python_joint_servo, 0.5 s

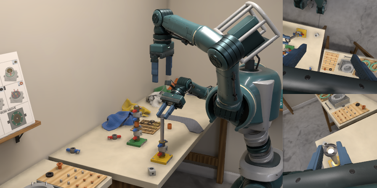R joints 53 32 -56 124 -113 61 3, 395 49 1050, 21 80 -57, 97 -26 0, 33. L joints 10 138 24 105 -33 103 -151, 286 303 1308, 0 0 -100, 0 100 0, 110. Torso joints 421. Base. Camera -212 1429 1605, 44 -85 -29, -89 -46 0
right.servo_j([0.932, 0.559, -0.976, 2.160, -1.968, 1.059, 0.048])
right.gripper.move(0.033)
left.servo_j([0.174, 2.410, 0.419, 1.828, -0.576, 1.797, -2.644])
left.gripper.move(0.110)
torso.move(0.421)
base.move(0.000, 0.000, 0.000)

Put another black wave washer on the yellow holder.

right.servo_j([0.908, 0.566, -0.986, 2.157, -1.983, 1.040, 0.032])
right.gripper.move(0.030)
